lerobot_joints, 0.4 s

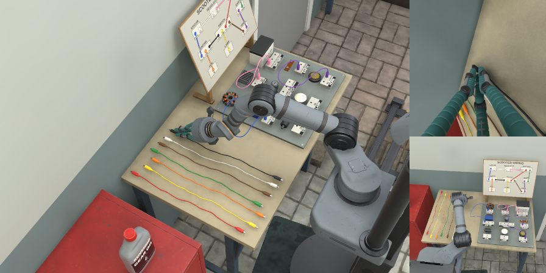R joints 42 -57 64 93 31 -36 -151, 800 7 8, 81 2 -59, -27 -87 -41, 9. Torso joints 770. Base. Camera 2 911 1653, 34 -46 -82, -85 -52 -6
{"j1.pos": 42.0, "j2.pos": -57.3, "j3.pos": 63.6, "j4.pos": 92.8, "j5.pos": 31.1, "j6.pos": -36.3, "j7.pos": -151.2, "grip.pos": 7, "t1.pos": 770.1, "forward.pos": 0.0, "left.pos": 0.0, "turn_left.pos": 0.0}

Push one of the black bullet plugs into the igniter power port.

{"j1.pos": 41.6, "j2.pos": -56.6, "j3.pos": 64.3, "j4.pos": 91.5, "j5.pos": 30.3, "j6.pos": -35.7, "j7.pos": -151.2, "grip.pos": 7, "t1.pos": 770.1, "forward.pos": 0.0, "left.pos": -0.1, "turn_left.pos": 0.0}
